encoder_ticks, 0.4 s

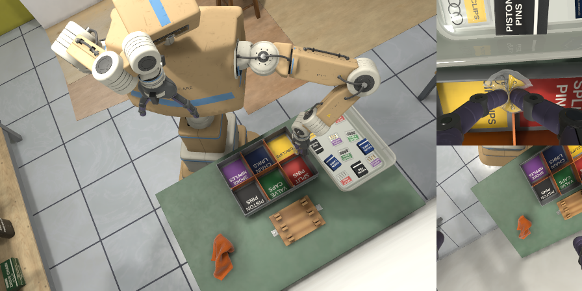R joints 154 -18 -124 51 69 108 -146, 254 44 618, 9 0 -100, 0 100 0, 126, tips 0 -74 146, 0 74 147. L joints 63 86 -121 129 -40 -34 -28, 123 423 66, 0 0 -100, 83 56 0, 1, tips 0 9 144, 0 -9 145. Torso joints 645. Base. Camera 658 331 1440, -36 -16 -92, -10 99 -13
3802,1843,635,2628,2828,3274,383,126,0,-74,146,0,74,147,2760,3021,677,3512,1597,1661,1724,1,0,9,144,0,-9,145,645,0,0,2048

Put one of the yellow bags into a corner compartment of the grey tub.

3802,1844,634,2629,2829,3274,384,126,0,-74,146,0,74,147,2781,3009,704,3599,1497,1618,1841,0,0,2,141,0,2,139,645,0,0,2048
